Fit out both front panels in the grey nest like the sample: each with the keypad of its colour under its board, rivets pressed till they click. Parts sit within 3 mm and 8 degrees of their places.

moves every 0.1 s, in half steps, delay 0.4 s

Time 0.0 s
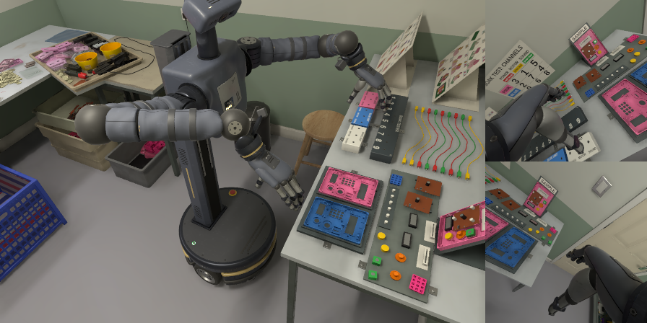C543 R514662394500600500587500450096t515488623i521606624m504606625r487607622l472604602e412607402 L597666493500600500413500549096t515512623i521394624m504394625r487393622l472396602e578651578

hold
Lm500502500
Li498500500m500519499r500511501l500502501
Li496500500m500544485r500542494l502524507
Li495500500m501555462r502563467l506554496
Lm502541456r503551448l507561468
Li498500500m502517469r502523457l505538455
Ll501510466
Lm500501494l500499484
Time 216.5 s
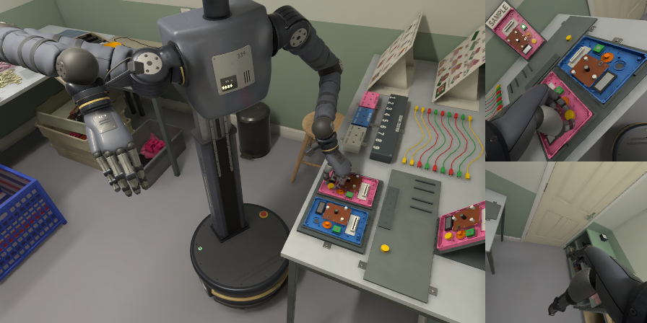C543 R436617375500600500552500414096t515488623i521606624m504606625r487607622l472604602e357572441 L567725456486599508425484565009t515470625i516436626m506456570r490459561l479460555e575660546

hold
hold
hold
Lt501497499i500501499
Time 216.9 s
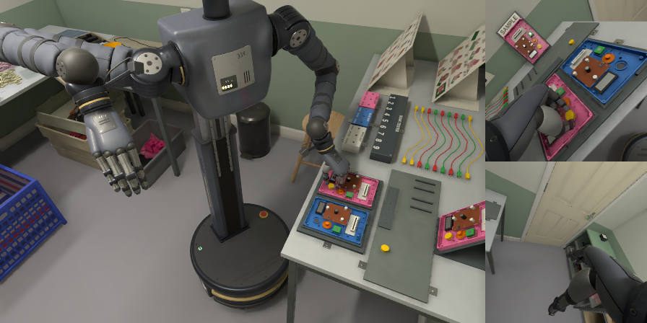C543 R436617375500600500552500414096t515488623i521606624m504606625r487607622l472604602e357572441 L567725456498600502424498565009t515470625i516436626m506456569r490459561l479460555e570661549

Lt500499500i500499500
Lt500502500i500498500
Lt500503500i500497500
Lt500504500i500496500
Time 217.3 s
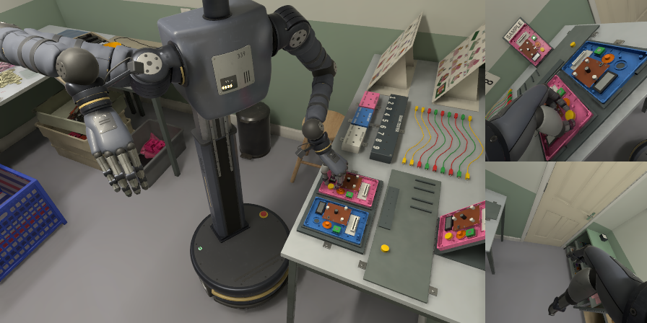C543 R436617375500600500552500414096t515488623i521606624m504606625r487607622l472604602e357572441 L566725456500600501424499565009t515470625i516437626m506456569r490459561l479460555e570662549

L500500500t500504500i500495501
Li499495501
Lt500501500i499496501
L500496500i499500500m500500502r500500502l500500501
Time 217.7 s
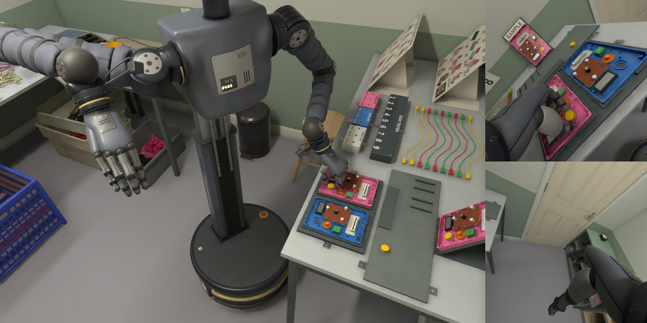C543 R436617375500600500552500414096t515488623i521606624m504606625r487607622l472604602e357572441 L566726456500600501424499565012t515473625i516435625m506456569r490459561l479460555e570662549

L500484500
L503470495l500500502
L508458485500498500500m500500502r500500502
L518460461500494500500t500499499i500501499m500500502l500500502e513514467
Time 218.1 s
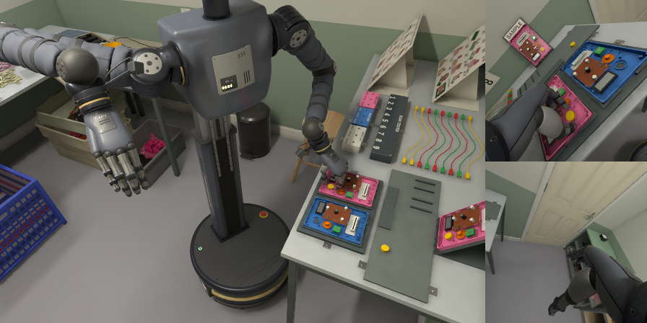C543 R436617375500600500552500414096t515488623i521606624m504606625r487607622l472604602e357572441 L566725456500600501424499565017t515476625i515431626m506456570r490459561l479460555e570661549

L531474430500490500500m500500502e508534435
L541490406500490500500m500500502r500501501e501546412
L545496399500490500500r500501501l500501501
L547498398500490500500
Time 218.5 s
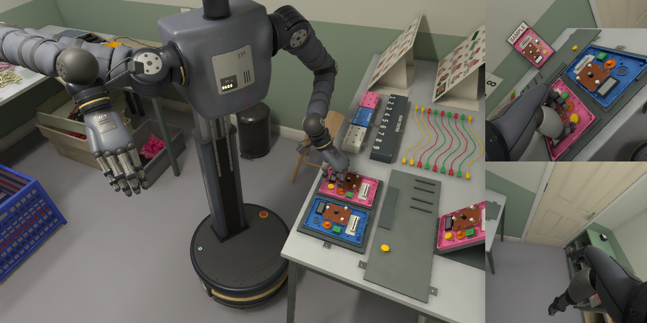C543 R436617375500600500552500414096t515488623i521606624m504606625r487607622l472604602e357572441 L568718454500600501423499564017t515476625i515431626m506457572r490459564l479460557e572662546

L547500398500488500500
L545500399499488498500
L545500399498488499500e501508398
L545500399498490501500
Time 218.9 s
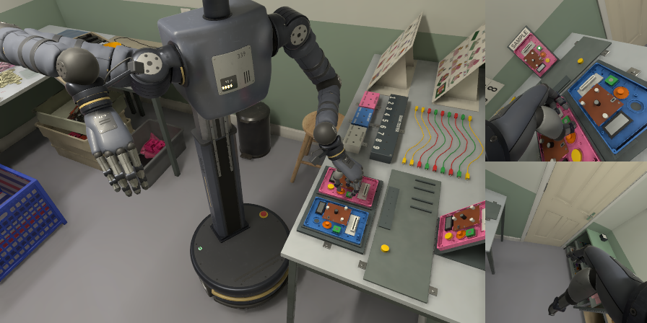C543 R436617375500600500552500414096t515488623i521606624m504606625r487607622l472604602e357572441 L577716434499600501419499558016t515475624i515432625m506457574r490460565l478461559e572671525

L546500401500490500500
L542508408499490498500
L536526423499492498500
L524532449
